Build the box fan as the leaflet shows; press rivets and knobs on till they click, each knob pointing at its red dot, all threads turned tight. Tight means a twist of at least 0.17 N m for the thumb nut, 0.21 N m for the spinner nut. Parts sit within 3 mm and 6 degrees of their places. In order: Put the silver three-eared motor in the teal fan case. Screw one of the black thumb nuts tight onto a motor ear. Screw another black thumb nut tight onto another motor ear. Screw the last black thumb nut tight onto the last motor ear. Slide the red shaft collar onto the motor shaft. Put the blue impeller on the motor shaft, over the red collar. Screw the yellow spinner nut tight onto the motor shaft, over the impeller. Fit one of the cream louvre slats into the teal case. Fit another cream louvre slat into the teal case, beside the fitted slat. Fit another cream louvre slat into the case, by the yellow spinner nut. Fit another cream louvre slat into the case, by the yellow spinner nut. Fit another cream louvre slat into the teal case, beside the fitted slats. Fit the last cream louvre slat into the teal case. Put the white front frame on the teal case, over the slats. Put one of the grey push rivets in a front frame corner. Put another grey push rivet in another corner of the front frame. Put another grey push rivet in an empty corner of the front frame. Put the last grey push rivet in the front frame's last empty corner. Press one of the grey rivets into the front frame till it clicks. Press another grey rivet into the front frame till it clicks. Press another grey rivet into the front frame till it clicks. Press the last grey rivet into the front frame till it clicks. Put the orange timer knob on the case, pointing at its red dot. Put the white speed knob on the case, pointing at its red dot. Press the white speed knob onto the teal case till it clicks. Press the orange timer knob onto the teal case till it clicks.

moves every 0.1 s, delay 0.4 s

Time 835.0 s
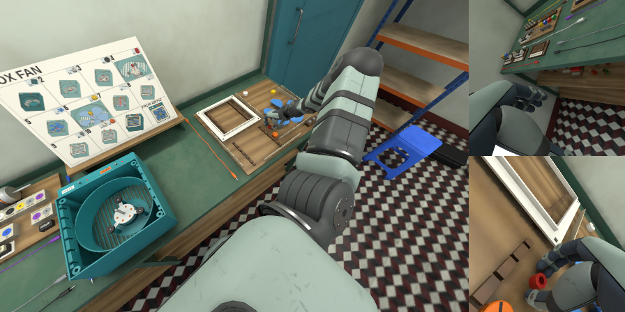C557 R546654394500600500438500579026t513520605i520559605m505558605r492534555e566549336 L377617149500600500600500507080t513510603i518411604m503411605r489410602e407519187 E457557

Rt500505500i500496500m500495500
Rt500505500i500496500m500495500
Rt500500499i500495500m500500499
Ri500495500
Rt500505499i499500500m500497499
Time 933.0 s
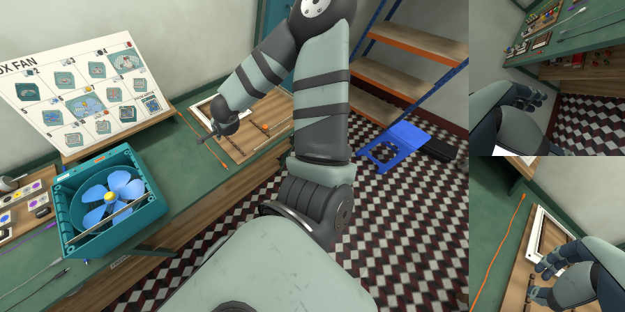C557 R487624355498600506468494595016t512525605i520554606m505554605r492534555e534523328 L377617149500600500600500507080t513510603i518411604m503411605r489410602e408519187 E457557

R534509518499495499500e522499486
R533507519500495499500e495474486
R539506523500495499500e489473489
R545507525499495499500e491485494
R548508526499495500500e491494500
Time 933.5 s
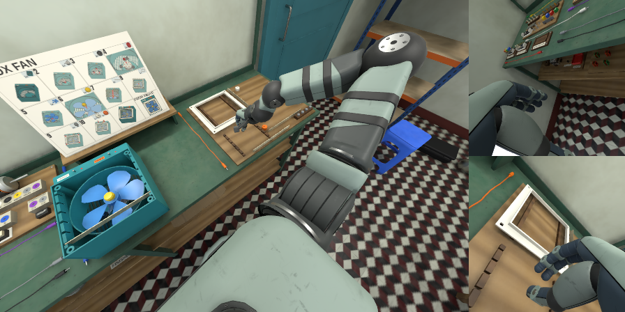C557 R509629369497600503459496591016t512525605i520554606m505554605r492534555e572539328 L377617149500600500600500507080t513510603i518411604m503411605r489410602e407519187 E457557

R548509527500495500500e489500507
R547509528500494500500e488506512
R546509527499494500500e490514516
R545508526499494500500e493520517
R545508526500495500500e503527515
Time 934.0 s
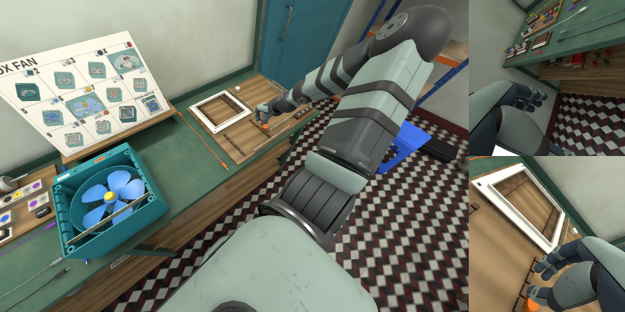C557 R532633383499600502451498587016t512525605i520554606m505554605r492534555e569530324 L377617149500600500600500507080t513510603i518411604m503411605r489410602e408519187 E457557

R545509527500495499500e514533511
R542510524500495499500e521537507
R528515515500497500500
R513518507
R503511502
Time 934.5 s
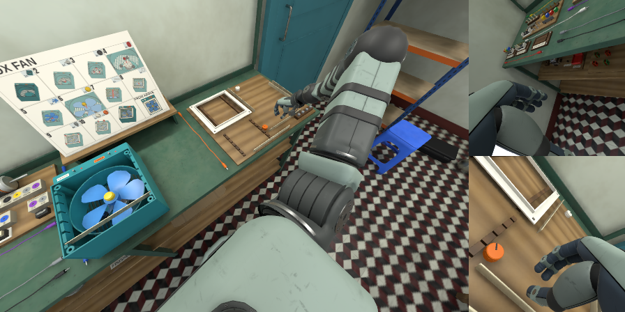C557 R558638398499600500442499581016t512525605i520554606m505554605r492534555e566538331 L377617149500600500600500507080t513510603i518411604m503411605r489410602e408519187 E457557

R500502500
hold
hold
hold
hold
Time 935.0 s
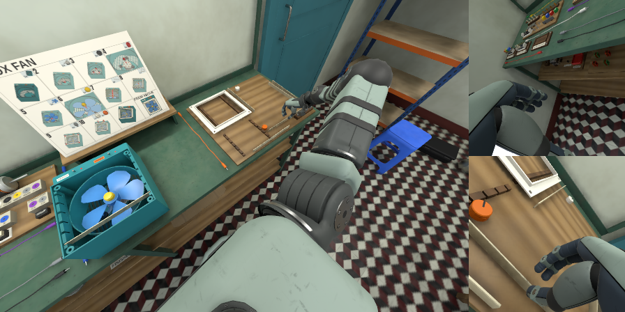C557 R568645404500600500438500579016t512525605i520554606m505554605r492534555e573553333 L377616149500600500600500507080t513510603i518411604m503411605r489410602e407519187 E457557

R499499498
hold
R499498498
hold
hold
R500501499
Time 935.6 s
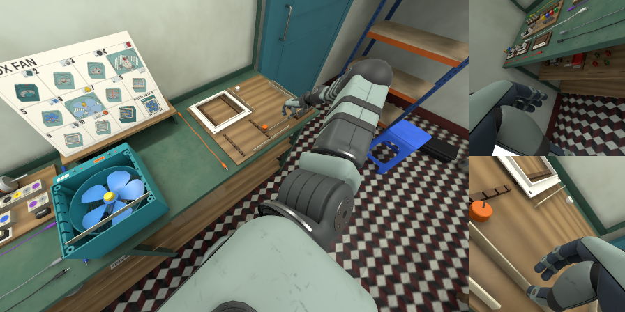C557 R567645404500600500439500579016t512525605i520554606m505554605r492534555e573553334 L377617149500600500600500507080t513510603i518411604m503411605r489410602e407519187 E457557

R499507499500499500500
R497514498
R498517498
R499515499
R500509499
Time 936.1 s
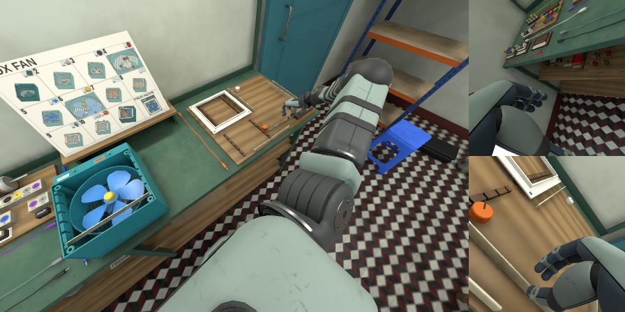C557 R567646404500600500438500579016t512525605i520554606m505554605r492534555e573553334 L377617149500600500600500507080t513510603i518411604m503411605r489410602e407519187 E457557

hold
hold
hold
hold
Rt500502500i500497500m500498500
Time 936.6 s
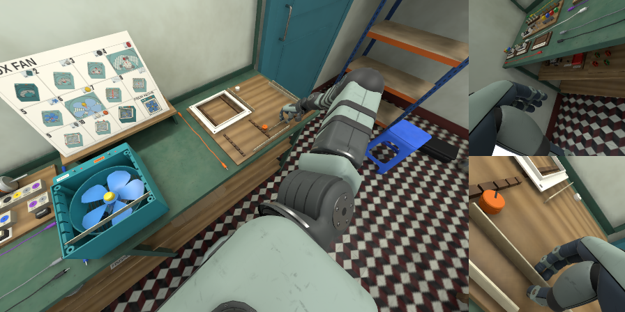C557 R566653403500600500438500578016t512525605i520554606m505554605r492534555e573558335 L377616149500600500600500507080t513510603i518411604m503411605r489410602e407519187 E457557

R500499499500499500500t500505500i500494500m500495500
Ri500494500m500495500
R500499499t500505500i500494500m500495500
Rt500505500i500493500m500495500
Rt500505500i500494500m500495500
Rt500505500m500494500
Rt501504498i499496498m500498499
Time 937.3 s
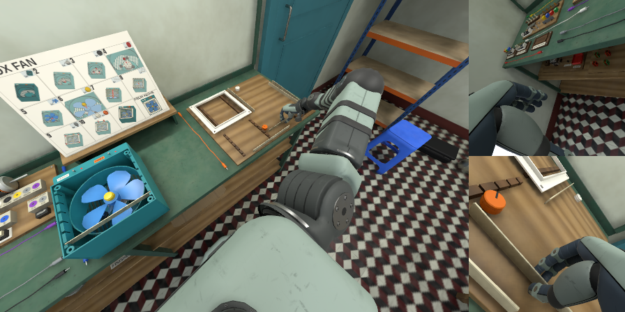C557 R566653403500600500437500578007t512529605i520549606m505549605r492534555e573559335 L377617149500600500600500507080t513510603i518411604m503411605r489410602e407519187 E457557

Rt501511495i498493497m499497497r500500498
Rt502517492i497491496m499494495
Rt502517493r500500497
hold
R500497499t504520491i497489495m499490495r500500498
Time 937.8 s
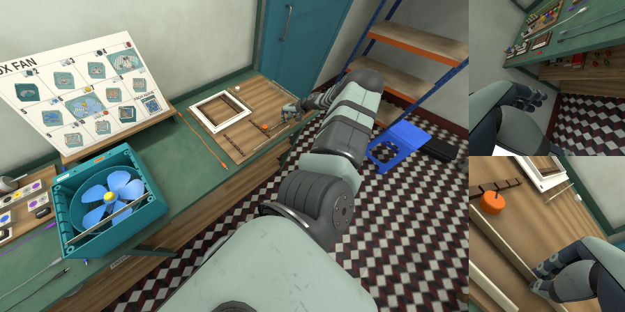C557 R566653403500600500437500578000t512532605i521544606m506545606r492534555e573559335 L377617149500600500600500507080t513510603i518411604m503411605r489410602e407519187 E457557

R500489499t506535478i495481490m499483489r500500498
R499480499t510544463i492474484m498477483r500500498
R495472496t510544462i492474483m499477483r500500498
R488468492500501500500i492473483r500500498
R474474483501502500500t510543463m498476482r500500498
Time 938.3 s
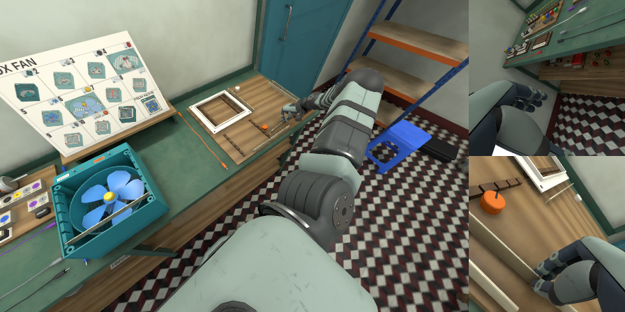C557 R566652403500600500437500578000t512534604i520543605m504545605r492534552e573558335 L377616149500600500600500507080t513510603i518411604m503411605r489410602e407519187 E457557

R461483475501502500500t510542464r500501498
R454487471500503500500
R453488471500503500500e478469491
R454488471500502501500
R454488471500502501500r500501499
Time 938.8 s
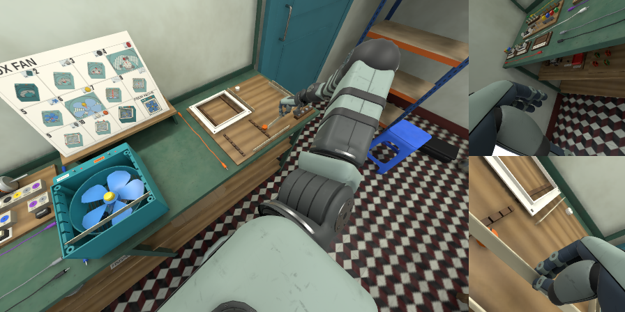C557 R558639398500600501439499579000t512536603i520543606m505545605r492534549e568544333 L377616149500600500600500507080t513510603i518411604m503411605r489410602e407519187 E457557

R454488471500503501500
R454488471500503501500
R454488471500502501500
R454488471500502501500
R454488472500503500500
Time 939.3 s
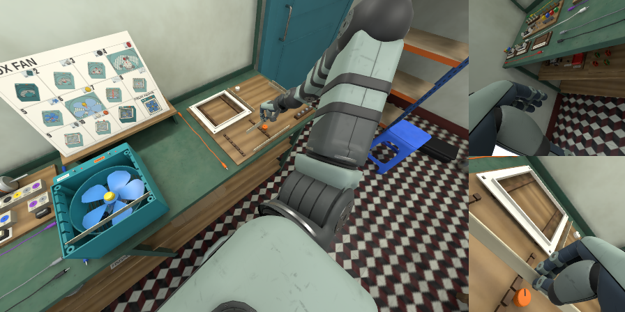C557 R532632383499600502443498582000t512536603i520543606m505545605r492535547e555527328 L377617149500600500600500507080t513510603i518411604m503411605r489410602e407519187 E457557

R454488472500503500500
R454488471501503501500
R454488471
R454488471500502501500
R455489471500503501500
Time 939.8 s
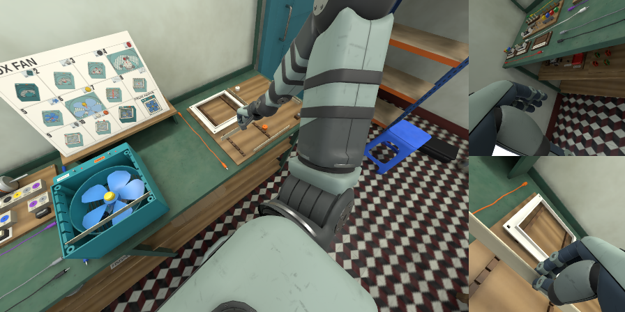C557 R507626368499600502447497585000t512536603i520543606m505545605r492536547e539516321 L377617149500600500600500507080t513510603i518411604m503411605r489410602e408519187 E457557

R456489469500503501500
R458488468500503500500
R460488465500503500500e470497455
R464489464501503501500e484497465
R475491467501503501500e497497481
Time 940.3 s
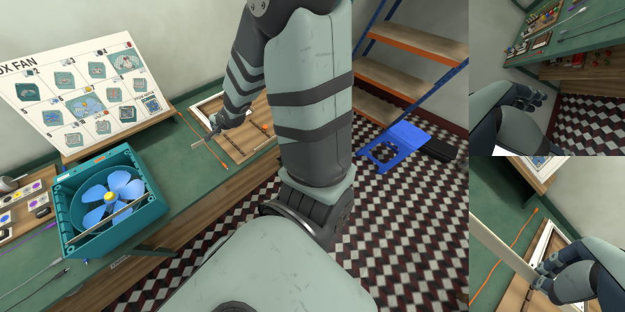C557 R482619352498600504451495587000t512536603i520543606m505545605r492536547e515510306 L377617149500600500600500507080t513510603i518411604m503411605r489410602e408519187 E457557

R485493473500502501500e503496493
R493495485e503497498
Rt510542465i491472482
hold
hold
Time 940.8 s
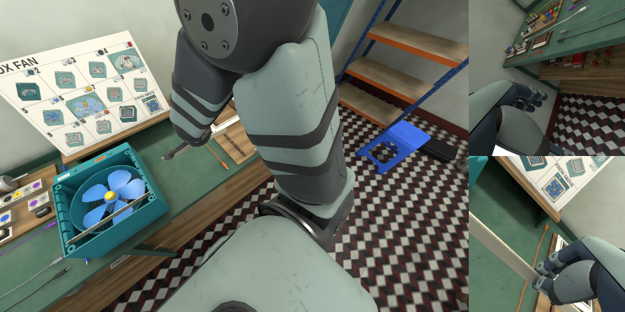C557 R463614335498600506456494589000t512536603i520543606m505545605r492536547e503508287 L378617150500600500600500507080t513510603i518411604m503411605r489410602e408519188 E457557

hold
hold
R503500500
hold
R502500501
hold
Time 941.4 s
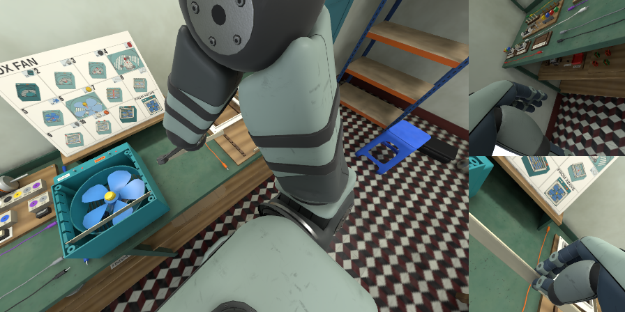C557 R461613332497600505456494590000t512536603i520543606m505545605r492536547e504507286 L377617150500600500600500507080t513510603i518411604m503411605r489410602e408519187 E457557

hold
hold
B500501505
B501505518
R501499499 B502510536
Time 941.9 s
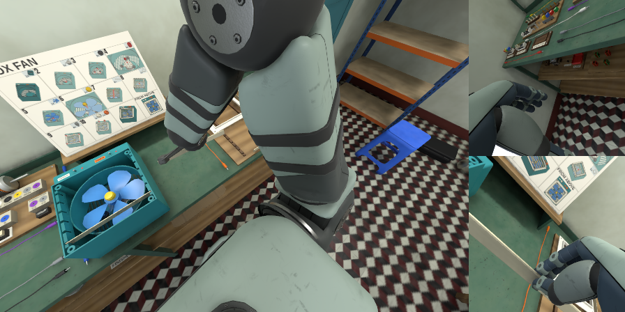C557 R462613332497600505456494590000t512536603i520543606m505545605r492536547e504507286 L377617150500600500600500507080t513510603i518411604m503411605r489410602e408519187 E457557

B503514551
B503516559
B503517561
B503515555
B503512543
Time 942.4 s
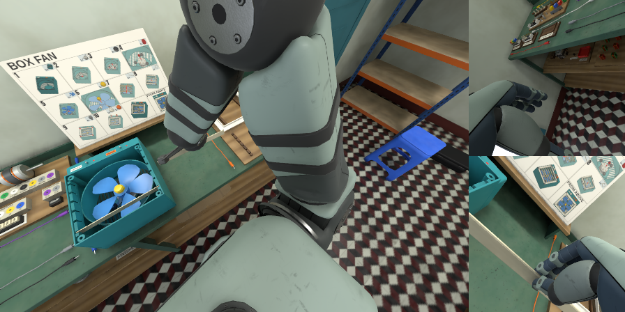C557 R461613332497600505456494590000t512536603i520543606m505545605r492536547e505507286 L377616149500600500600500507080t513510603i518411604m503411605r489410602e407519189 E457557

B502507526
hold
hold
Rt510542466i491472481m498475481
hold
